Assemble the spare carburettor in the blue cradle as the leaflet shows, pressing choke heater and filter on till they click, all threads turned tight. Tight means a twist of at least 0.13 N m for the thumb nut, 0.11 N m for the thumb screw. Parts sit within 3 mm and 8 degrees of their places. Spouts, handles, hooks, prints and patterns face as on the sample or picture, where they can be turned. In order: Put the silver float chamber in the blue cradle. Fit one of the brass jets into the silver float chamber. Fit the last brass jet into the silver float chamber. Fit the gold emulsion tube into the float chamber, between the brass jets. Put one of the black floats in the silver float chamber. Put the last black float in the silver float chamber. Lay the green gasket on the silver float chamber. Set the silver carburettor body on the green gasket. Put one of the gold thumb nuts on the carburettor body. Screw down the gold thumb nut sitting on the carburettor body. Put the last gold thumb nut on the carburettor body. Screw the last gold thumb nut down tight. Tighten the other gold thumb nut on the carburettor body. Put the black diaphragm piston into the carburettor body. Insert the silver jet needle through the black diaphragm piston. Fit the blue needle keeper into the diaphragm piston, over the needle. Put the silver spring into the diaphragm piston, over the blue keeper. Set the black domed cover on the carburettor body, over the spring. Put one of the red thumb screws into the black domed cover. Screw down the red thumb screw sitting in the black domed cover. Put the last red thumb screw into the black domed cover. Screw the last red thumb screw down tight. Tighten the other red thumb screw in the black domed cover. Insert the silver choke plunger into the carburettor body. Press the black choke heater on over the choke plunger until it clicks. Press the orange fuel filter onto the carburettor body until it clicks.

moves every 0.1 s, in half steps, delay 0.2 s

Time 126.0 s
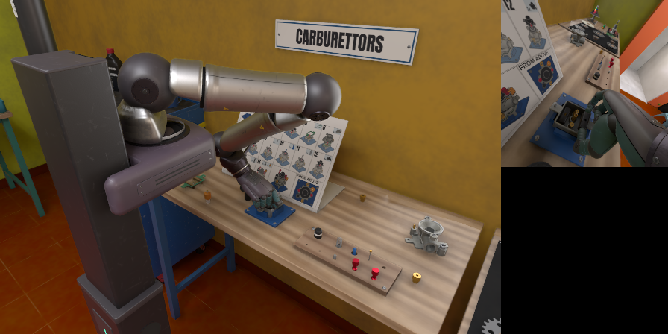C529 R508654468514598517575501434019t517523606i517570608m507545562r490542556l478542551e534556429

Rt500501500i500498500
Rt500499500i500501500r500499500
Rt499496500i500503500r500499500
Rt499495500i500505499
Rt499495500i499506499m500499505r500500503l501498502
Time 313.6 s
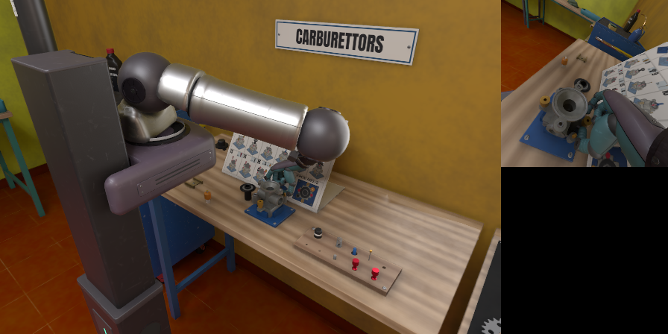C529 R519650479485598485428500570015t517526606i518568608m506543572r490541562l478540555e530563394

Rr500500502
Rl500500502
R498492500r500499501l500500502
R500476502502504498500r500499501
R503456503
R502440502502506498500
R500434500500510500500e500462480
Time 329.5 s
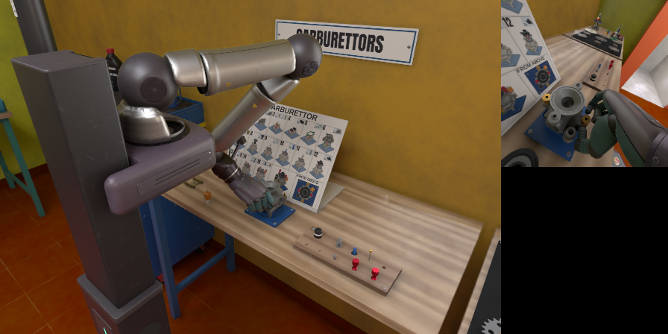C529 R504651463520594527580500440015t517526606i517568608m506543572r490541563l478539556e528539454

hold
Rr500499501l500500502
R500498498500492500500r500499501
R500498498500478500500l500500501
R500498498500466500500
R500500498500460500500
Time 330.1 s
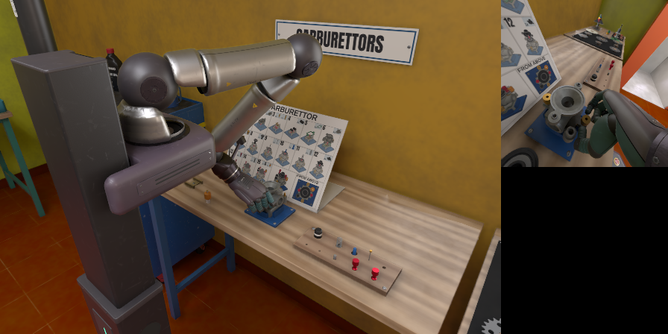C529 R504651463520594528581500442014t517526606i517568608m506543574r490540566l478539559e528539454

R500500498500458500500
R500498498500458500500
R500498498500458500500
R499498496500458500500e498486502
R502500498502458500500
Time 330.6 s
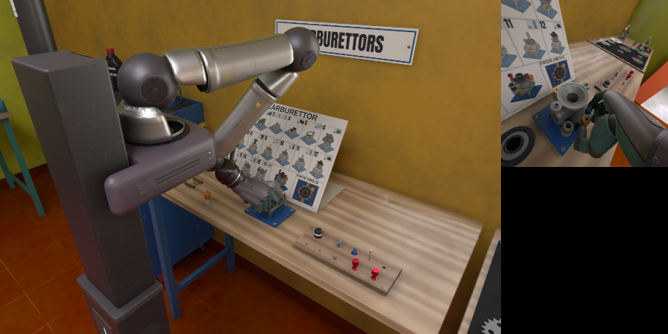C529 R504651464510594532595500469014t517526606i517568608m506543574r490540566l479539560e526536457

R502500498500458500500
R500500498500466500500
hold
hold
hold
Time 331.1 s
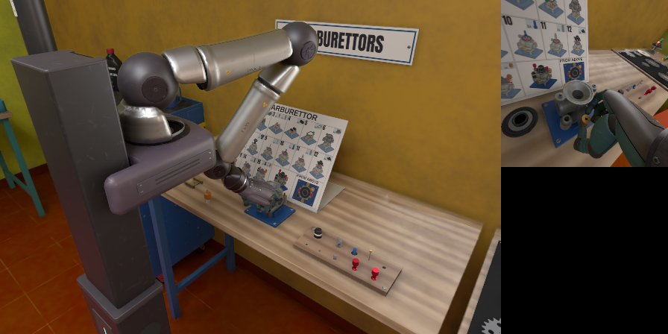C529 R504651463500594534600500500014t517526606i517568608m506543574r490540566l479539560e525533458

Rt500505500i500495500
hold
Ri501495500
Ri501495500
Rt500501500i501495500
Rt500502500i500500499
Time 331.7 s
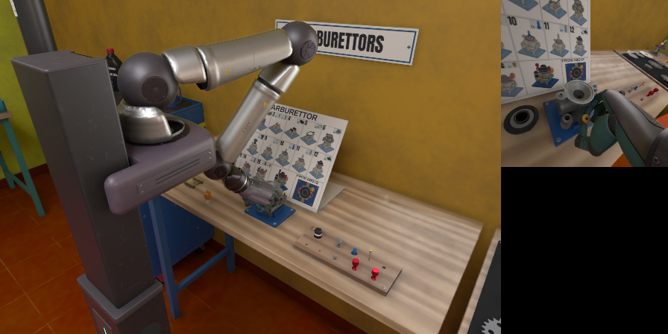C529 R504651464500594534600500500007t517531606i518563608m506543574r490540566l479539560e525533458

Rt500503500
Rt501507496i502490495m500500499r500500499l500500499
Rt502516491i503481490m500500497r500500497l501500497
Rt503522486i505475484
R498498498502506500500t503521488i504478485m500500497r500500497l501501497
R498498498502518500500t503522487i504477484m500500497r500500497l501501497
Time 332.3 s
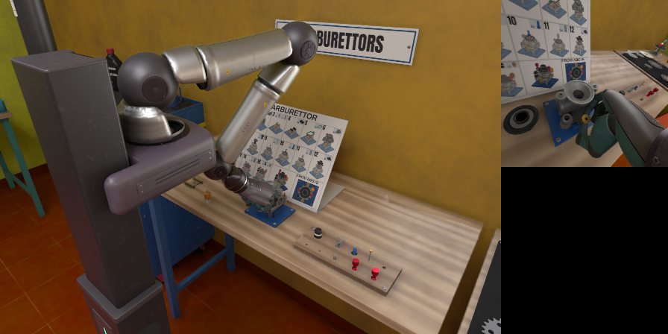C529 R504651463500594534600500500004t518533606i520560608m506543572r490540564l479539558e525533458

R500498498500528500500m500500497r500500497
R500498498500534500500m500500497r500500497l500500498
R500498498500534500500m500500497r500500497l500500498
R500500498500536498500t505523485i505476482m500500497l500500498
R497500497500536498500
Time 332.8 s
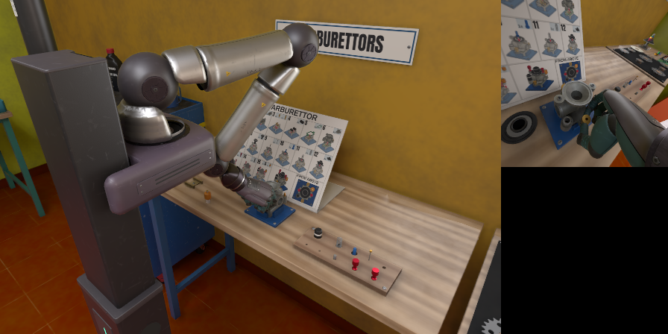C529 R504651464505594534599501484003t515534606i518559609m506543567r490540560l479540554e526535457

R498500498500536498500i505476482m500501498r500501499l500501499
R500500498500536500500
R500500498500536500500
R499500496500536500500t508522486i505476481m500501499r499501499l500501499
R499500496500536498500
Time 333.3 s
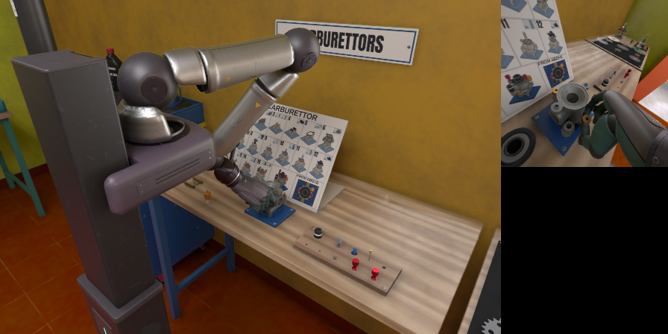C529 R504651464514594531591501458003t513535605i519560609m506544564r491541557l479541552e527537455

R499500496502528498500e506518489
Rt509522486r500502499
R499500496500508500500
hold
hold
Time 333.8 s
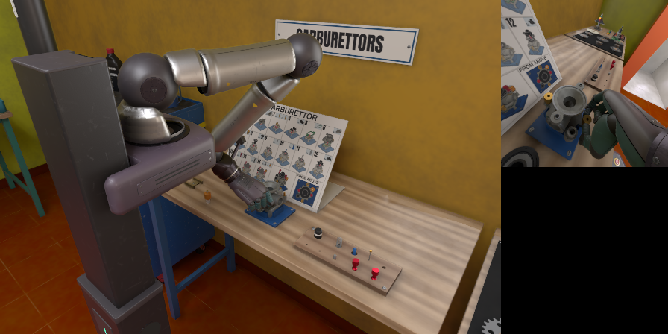C529 R504651464520594528580500441003t513535605i519560609m506545563r490542556l478542551e528539454

hold
Rt505512494i502486492
Rt501500500i500499500
Rt500498500i500502500
Rt500496500i500504500
Rt500491501i499508499m500499503r500499502l500499501
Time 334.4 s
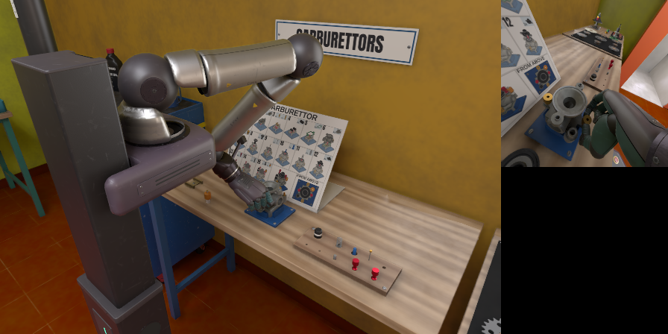C529 R504651463520594527580500439005t513534606i518561610m506545563r490543556l478542551e528539453

Rt503491502i499508498m500499506r500497503l501497503
Rt504496500i500504498m500498507r500498506l500498505
Rt504501499i500500499m500500506r500499504
Rt502502499m500500505l500500502
Rt501501500r500500502l501500502
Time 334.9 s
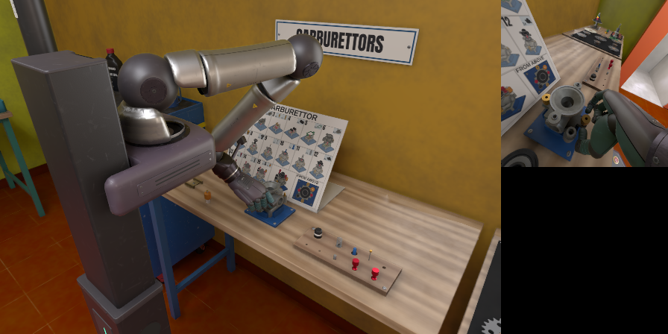C529 R504651463520594527580500439016t516525606i518569607m506543571r490540561l478539555e528539453

Rm500500502
Rr500500502
Ri500499500r500500502l500500502
Rr500500502
R500498498502492500500r500500502l500500502
R500498498502478500500
R500498498500466500500
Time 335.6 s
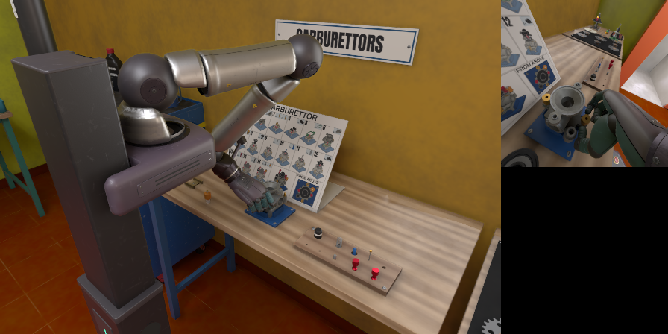C529 R504651463520594527580500440014t517526606i518567607m506544574r490540565l479539559e528539454

R500498498500460500500
R500500498500458500500
R500500498500458500500
R500500498500458500500
R500498498500458500500
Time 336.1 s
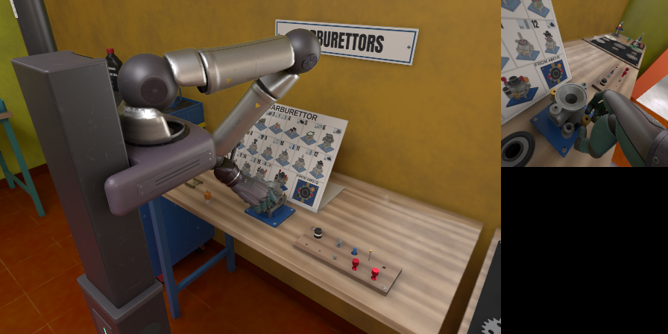C529 R504651464512594532593500463014t517526606i518567607m506544574r490540566l479539560e527537455

R502498498500458500500
R500498498500458500500
R500500498500466500500
hold
R500498498502492500500
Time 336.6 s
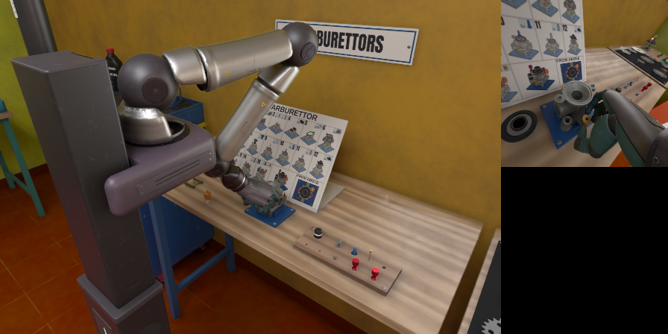C529 R504651464502594534600500494014t517526606i518567607m506544574r490540566l479539560e525534457

hold
Rt500505500i500496500
hold
Ri500495500
Ri500495500
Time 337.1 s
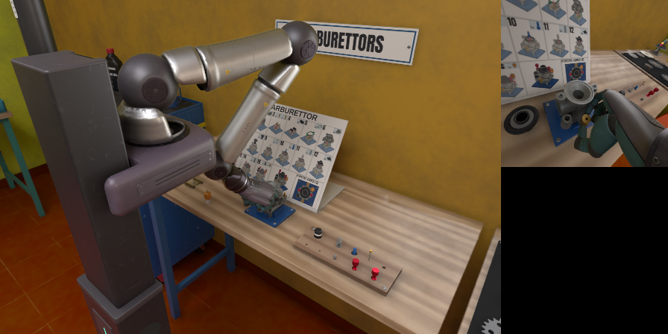C529 R504651463500594534600500500009t517530606i518564607m506544574r490540566l479539560e525533458

Rt500501500
Rt500498500i500499500
R498500498t501507496i502492495m500500499r500500499l500500499
Rt502517491i503483489m500500497r500500497l501500497
Rt503523487i505478485
Rt502521487m500500497r500500497l501501497
R498500500500506500500t502523486i503476484m500500497r500500497l501500497
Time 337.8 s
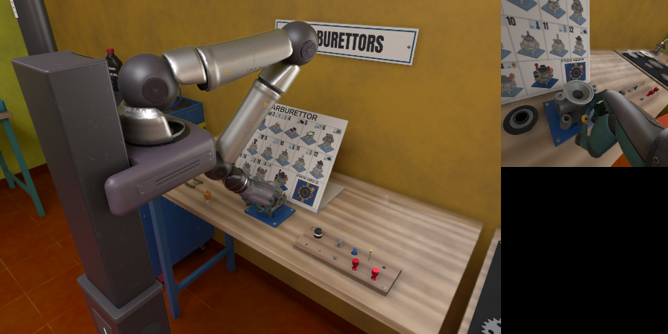C529 R504651463500594534600500500005t519533605i521561607m506544572r490540564l479539558e525533457

R498500498500518500500m500500497l500500498
R498500498500528500500i505476483m500500497r500500497l500500498
R498502498500534500500m500500497l500500498
R498502498500536500500m500500497r500501497l500501498
R498502498500536500500
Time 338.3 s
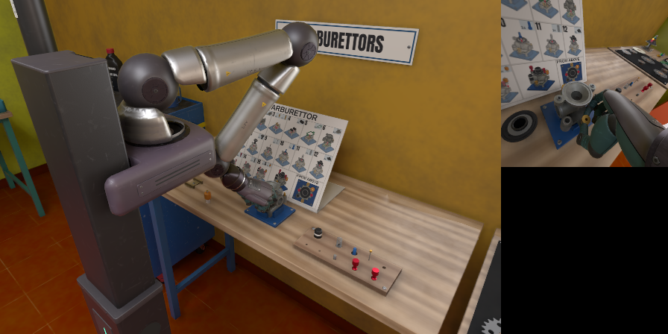C529 R504651464504594534599500486004t516533606i519561608m506544567r490540559l479540554e526534457

R497502497500536500500m500501497l500501499
R497502497500536500500t507522486r499501498l500501499
R497502497500536500500
R497502497498536500500
R497502497498536500500e507518486
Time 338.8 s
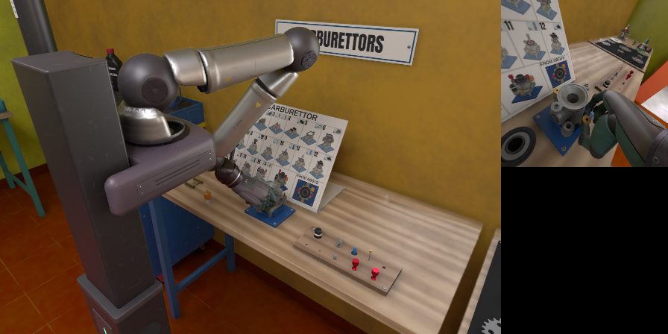C529 R504651464513594532592500461004t514534605i519561609m506545563r490542556l478541552e526537456

R497502497500538500500
R497502497500532500500
hold
hold
hold
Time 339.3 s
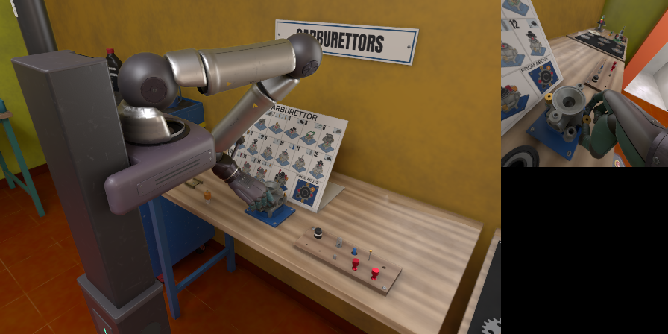C529 R504651464520594527581500441004t514534605i519561609m506545563r490542556l478541551e528539454

hold
R500500498500500500500
hold
Rt509522486i505476481r500501499l500501499
hold
Rt506514493i502484490r500501500
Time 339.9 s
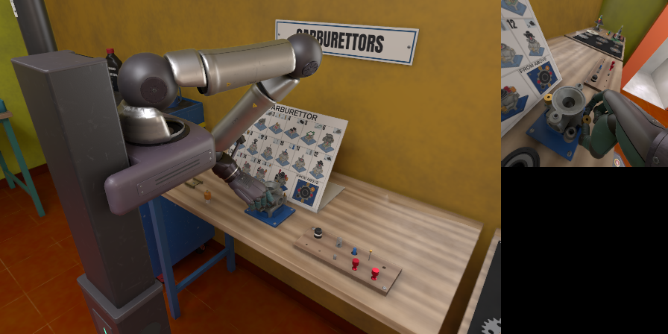C529 R504651464520594527581499441004t514534605i519561609m506545563r490542556l478542551e527539454

Rt501503499i501497499r500499500l500499501
Rt499498500i499502500
Rt498496501i498504500
Rt500492501i499508499m500500502r500500502l501500501
Rt502493501i498506499m500499506r500500504l500500503
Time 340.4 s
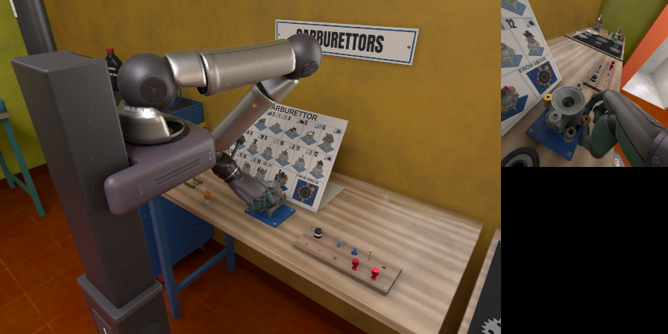C529 R504651464521594527581500441007t513532606i519563609m506545563r490542556l478541551e527539454

Rt503497500i499503499r500501505l501499504
Rt503500500i499500500m500500506r500499506
Rm500500506r500500504l501498503
Rl501499504
Rr500500502l501499503
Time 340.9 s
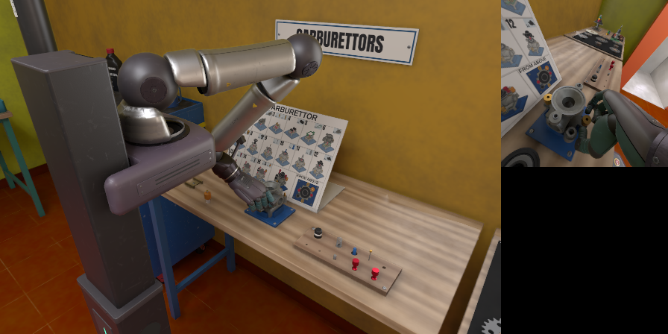C529 R504651464521594527580500441015t517526606i517568608m506544571r490541563l478540556e528539454

Rl500500502
hold
Rr500499501
R498492498
R499476496500502502500
R499458496t500495500i499504500
R499440496
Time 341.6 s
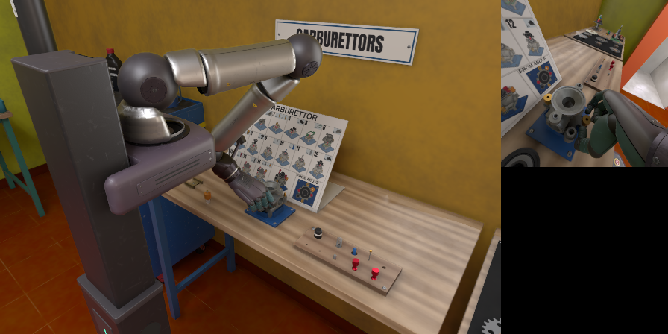C529 R504650464521594527580500441014t517527606i517568608m506544574r490540566l478539559e528538454

R497428505498498500500
R491418523491494506500t500498500e487410486
R482420549484490512500e477408497
R472436580479486515500e471424517
R464462600477484515500e468458542
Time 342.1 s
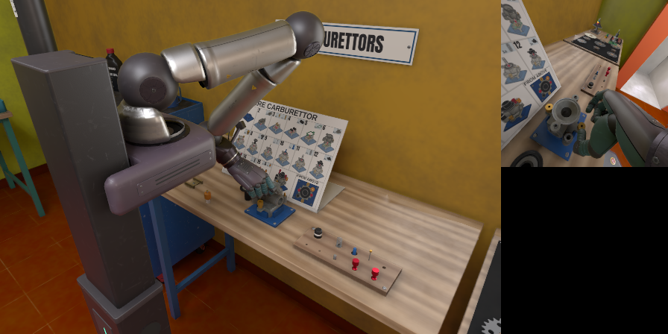C529 R504636466518595525581500441021t517522606i517572608m506544574r490540566l478539559e526521451

R460494609477484515500e470498560
R464522598479486515500e477528562
R474544569482488512500
R484554540486490509500
R494552518489492506500
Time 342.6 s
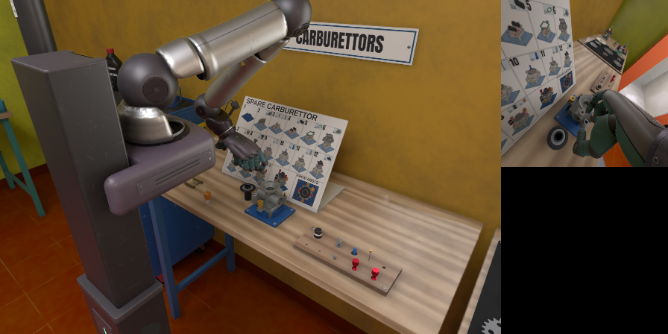C529 R496631485506599510587500450022t517521606i517572608m506544574r490540566l478539559e520518460

R497542507491494504500
R500532500495494503500
R500522498497496503500
hold
hold
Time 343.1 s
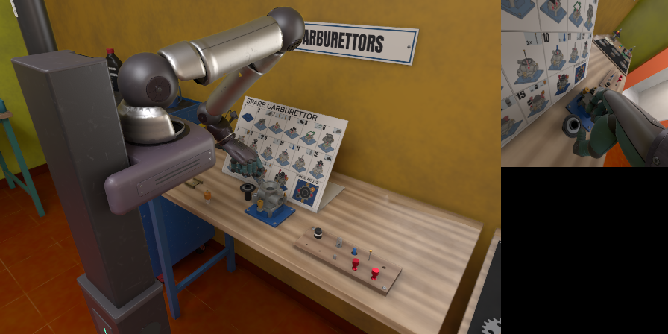C529 R494642490500600501590500456022t517521606i517572608m506544574r490540566l478539559e519528467

hold
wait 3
R500510498
R500522498
R500534498
R499536496
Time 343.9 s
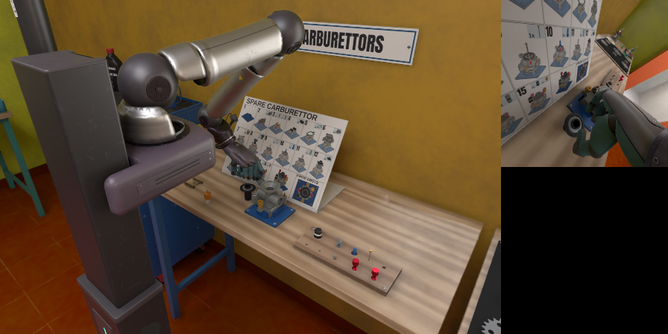C529 R494645490500600500590500456022t517521606i517572608m506544574r490540566l478539559e519529468

R500534498
R500528498500500500500
R500518498
hold
hold
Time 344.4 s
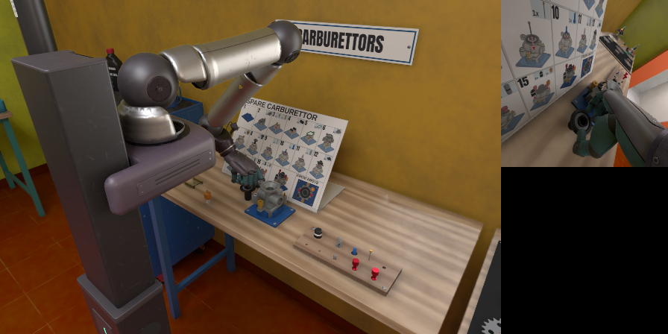C529 R494652490500600500590500456022t517521606i517572608m506544574r490540566l478539559e518535470

Rt500505500i501495500
hold
Ri501495500
Rt500502500i500495500
Rt500502500i500495500
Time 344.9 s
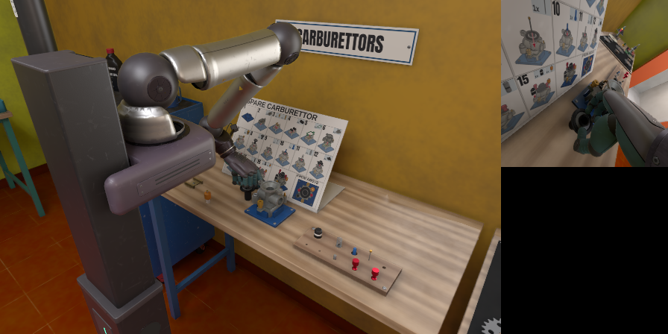C529 R494652490500600500590500456015t517525606i517568608m506544574r490540566l478539559e518535470

Rt500502500i500495500
Rt501503500i501495500
Rt501500500i500499500
Rt500502499i500497498r500500499
Rt500504498i501496497m500500497r500500497l501500497
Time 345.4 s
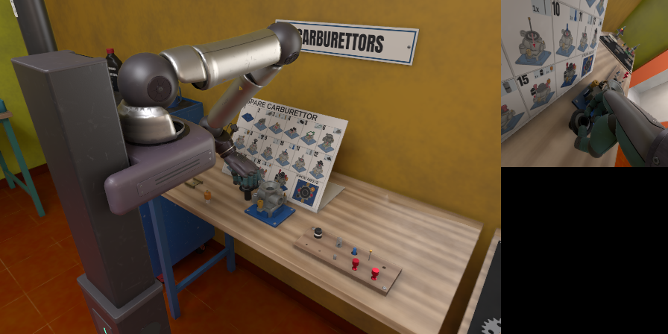C529 R494652490500600500590500456010t517528607i518562609m506544574r490540566l478539559e518535470

hold
Rt500504498i501494497m500500497r500500497
Rm500500497r500500497l501501497
Rm500500497
Rm500500497r500500497l500500498
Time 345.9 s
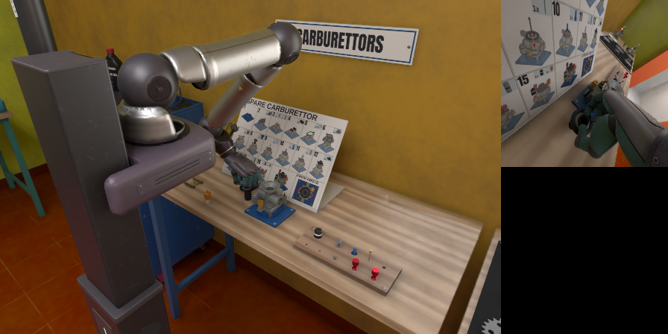C529 R494652490500600500590500456009t518530606i518562608m507544570r490540562l479539556e518535470

Rm500500497r500501497l500500498
R502496498
R502482498i501493497m500500497r500501498l500501498e503492493
R505462497e507474484
R520436496e512448469
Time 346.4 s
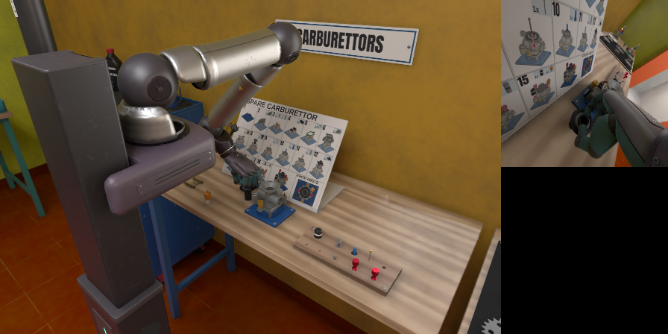C529 R494651490500600500590500456009t518530607i518562608m507544565r490541558l479540552e518534470

R540418495m500501498r499501499l500501499e516426451
R565414488
R581420476
R572428454r500501499
R553436431
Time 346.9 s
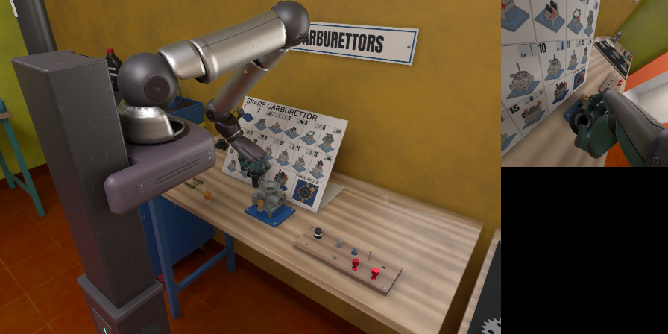C529 R504635489500600500590500456009t518530607i518562608m507545563r490542557l478541551e522519458

R526448423
R513462428e501456438
R504482442e501478459
R501496457e504494472
R500508473
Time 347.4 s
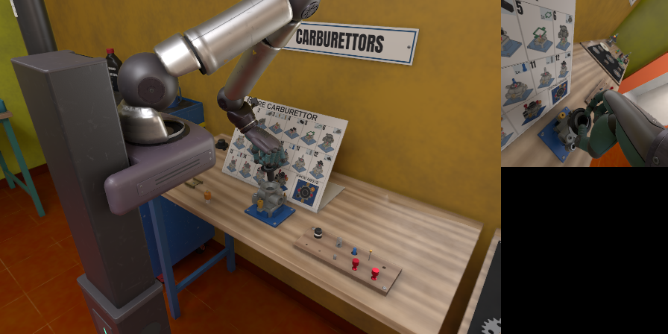C529 R511625474500600500590500456009t518530607i518562608m507545562r490543556l478542551e523506442

R499514486
R499512494
R500506498
hold
hold
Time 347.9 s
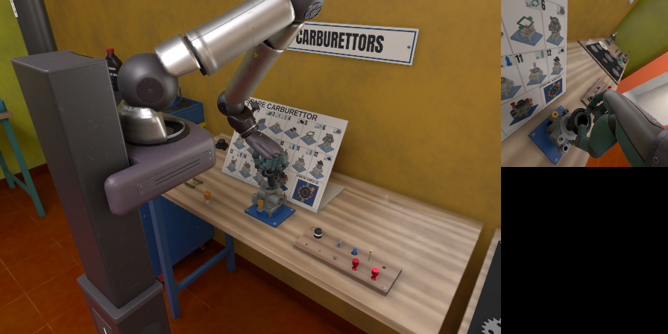C529 R511627471500600500590500456009t518530607i518562608m507545562r490543556l478542551e524507441

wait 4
R500500498498500502500
R499504496498500509500
R499506496498500517500
R499508496498500521500
R502508498498500517500
R502508498498500511500
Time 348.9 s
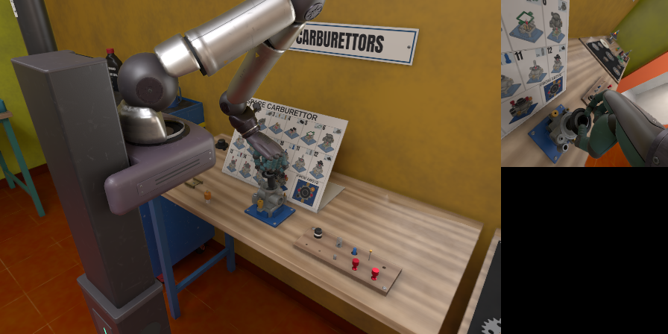C529 R511628471493600499590505456009t518530607i518562608m507545562r490543556l478542551e525507438

R500510498
R498512498t498503498r500501500
R498514498
R498512498
R500512498
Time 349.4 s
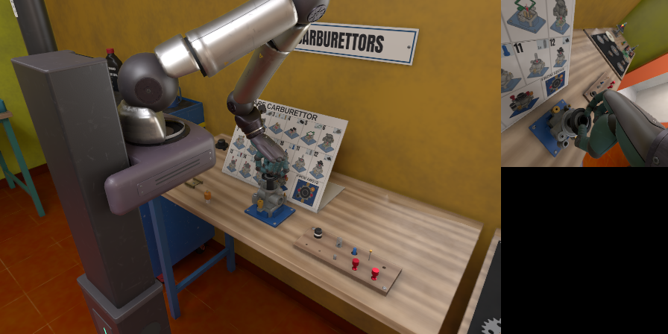C529 R511630470487599498589511456009t517530607i518562608m507545562r490543556l478542551e526508437

R500512498
R500512498
R500512498
R498512498
R498514498
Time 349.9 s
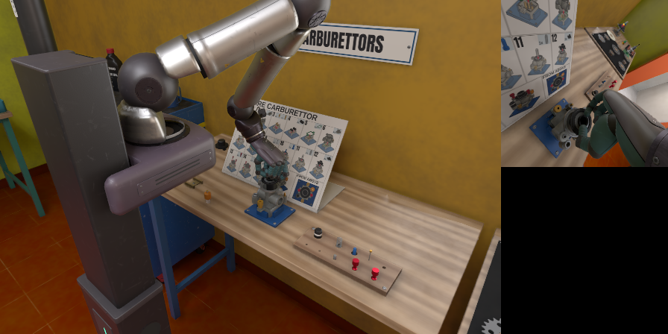C529 R511633470487599498589511456009t516530607i518562608m507545562r490543556l478542551e527511438

R498514500
R500512500
R500512498
R500512498
R500510498
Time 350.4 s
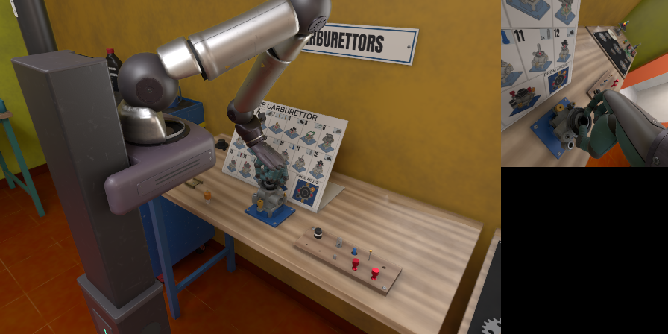C529 R511636471487599498589511456009t516530607i518562608m507545562r490543556l478542551e527514440

R500506498
hold
R498500498
hold
hold
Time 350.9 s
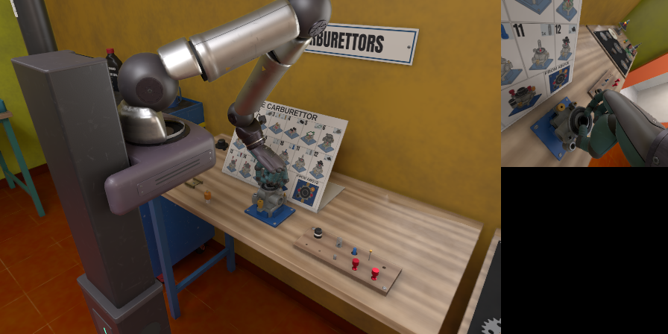C529 R511638471487599498589511456009t516530607i518562608m507545562r490543556l478542551e527515440

Rt500502499i500497499
Rt501500500i500499500
Rt500498500i500502500
Rt499495501i499504499
Rt499491500i499510499m500499503r500499502l500499501
Rt500494499i499508499m500499507r500500504l501497503
Rt501498499m500498507r500499504l501498505
